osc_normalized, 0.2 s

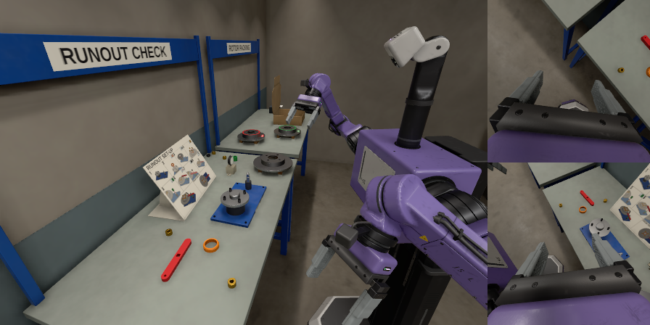R 334 -261 1264, 49 58 -65, 80 -60 7, 85. L 388 403 1136, 46 19 -87, 37 -93 0, 94. Base. Camera 526 695 1551, 4 -90 -43, -100 -2 -4

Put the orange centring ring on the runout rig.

[0.173, 0.128, -0.183, -0.013, 0.047, -0.063, -0.81, 0.000, 0.000, 0.000, 0.000, 0.000, 0.000, -1.00, 0.000, 0.000, 0.000]
